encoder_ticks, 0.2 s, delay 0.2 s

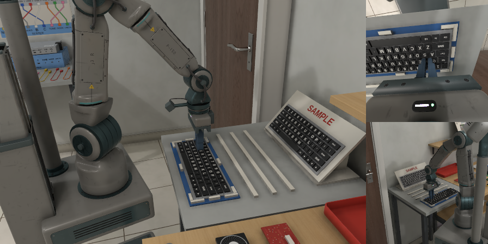R joints 50 4 40 138 -4 39 -172, 363 -56 25, 0 0 -100, 25 97 0, 5. Torso joints 347. Base. Camera -25 -799 518, 37 82 -44, 90 -43 -5
2613,2091,2507,3615,2006,2497,92,5,347,0,0,2048

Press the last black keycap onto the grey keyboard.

2617,2066,2500,3607,2033,2523,123,45,346,0,0,2048
